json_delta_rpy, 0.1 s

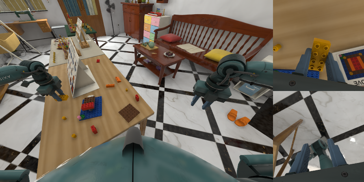R 358 -307 145, -1 0 -100, -45 -89 0, 39. L 485 456 76, 1 1 -100, 100 6 1, 31. Base. Head -1 46. Camera 110 -2 506, 69 -2 -72, -3 -100 0

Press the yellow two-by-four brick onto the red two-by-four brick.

{"left": {"position": {"x": -7.0, "y": -20.7, "z": 7.7}, "rotation": {"roll": -0.2, "pitch": -0.1, "yaw": 1.7}, "grip": 0.00}}
